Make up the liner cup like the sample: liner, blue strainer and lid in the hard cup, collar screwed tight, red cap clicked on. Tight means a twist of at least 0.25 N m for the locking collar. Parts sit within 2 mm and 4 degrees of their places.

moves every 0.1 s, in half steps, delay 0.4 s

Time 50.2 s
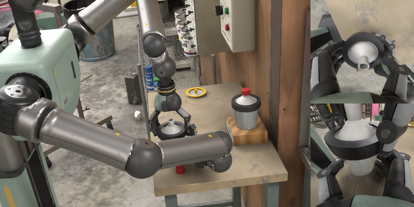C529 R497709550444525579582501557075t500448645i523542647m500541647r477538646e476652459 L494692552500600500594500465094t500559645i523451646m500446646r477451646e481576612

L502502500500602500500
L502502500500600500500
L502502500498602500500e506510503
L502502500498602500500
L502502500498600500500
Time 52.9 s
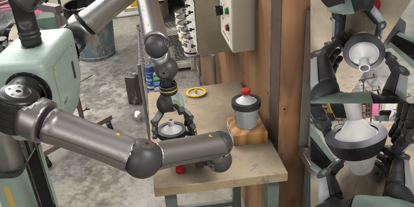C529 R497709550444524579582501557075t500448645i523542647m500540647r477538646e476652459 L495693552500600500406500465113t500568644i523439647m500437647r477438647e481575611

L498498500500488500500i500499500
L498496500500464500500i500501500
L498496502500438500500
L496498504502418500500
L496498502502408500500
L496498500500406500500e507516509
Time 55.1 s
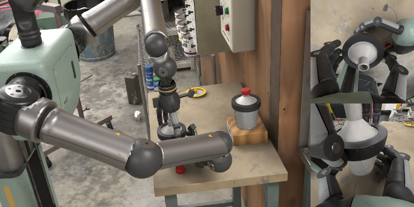C529 R497709550444524579582501557075t500448645i523542647m500540647r477538646e476652459 L495693553500600499529500404101t500560645i523443646m500442647r477442647e484584617

Lt500479502i500510501m500511501r500509501
Lt500472500i500514500m500515501r500514500
L498498500500504500500m500516501
L498498500500522500500t500472499i500516499m500519500r500515499e497490490
L498498500500544500500m500520500
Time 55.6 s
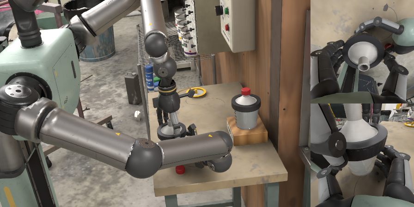C529 R497709550444524579582501557075t500448645i523541647m500540647r477537646e476652459 L495693553500600499529500404096t500560646i523450647m500446646r477449647e484583617

L498498500500564500500r500515499
L500500500500576500500m500519500
R498498500 L500500500500578500500
L500498500500574500500t500473499i500513500m500517500r500513500
L500498500500570500500t500474500
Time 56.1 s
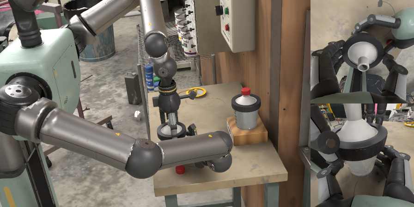C529 R497709550444524579582501557075t500448645i523541646m500540647r477537646e476652459 L495693553500600500506500400094t500558646i523452647m500446647r477450647e484582616

L500498500500564500500t500475500i500512500r500512500e495486488
L500498498500558500500t500476500m500516500
L498498500500552500500
L498498500500544500500t500477500i500511500m500515500r500511500
L498498500500538500500
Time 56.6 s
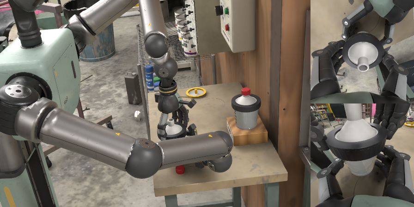C529 R497709550444524579582501557075t500448645i523542647m500540647r477537646e476652459 L495693552500600500446500416094t500558645i523452647m500447647r477451647e483579614

L498498500500534500500
L498498500498528500500t500478500r500510500
L498498500500516500500m500514500
L498498500500506500500
hold
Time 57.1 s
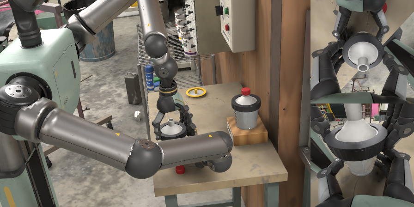C529 R497709550445524580582501557075t500448645i523542646m500540647r477537646e476652459 L495693552500600500413500451094t500559645i523452647m500447647r477451647e482576612

hold
L498498500500518500500
L498498500500530500500t500479501i500510500
L498498500500532500500r500509500
L498498500500528502500
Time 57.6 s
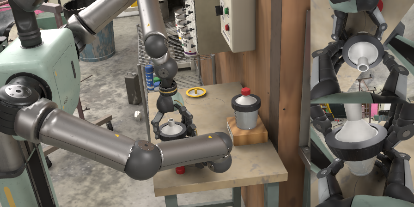C529 R497709550445524580583501556075t500448645i523541646m500540647r477537646e476653458 L495693552500600500409500459094t500559645i523452647m500447647r477451647e481576612

L498498500500520502500m500513500
hold
hold
Rt500523499i500486499m500488499r500490499 Lt500485501i500507500m500510500r500507500
Rt500508501i500495500m500496500r500496500 Lt500495501i500502500m500503500r500502500
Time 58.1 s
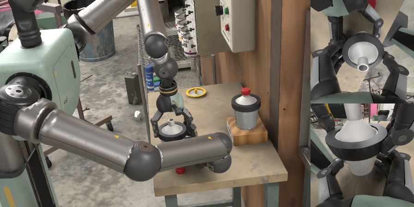C529 R497709550446524581583501556075t500448645i523541646m500540646r477537646e475653457 L495693552500600500403500476094t500559645i523452647m500447647r477451647e481575611

Rt500499500i500501500m500501500r500501500 Lt500501500i500499500m500499500r500499500
hold
Rm500501500r500501500 Li500499500m500499500r500499500
Rt500499500i500501500r500501500 Lt500500501i500498500m500499500r500499500
Rt500497500i500502500m500503500r500503500 Lt500502500i500496500m500497500r500497500
Rt500494499i500508500m500509500r500509500 Lt500504500i500491500m500494500r500492500
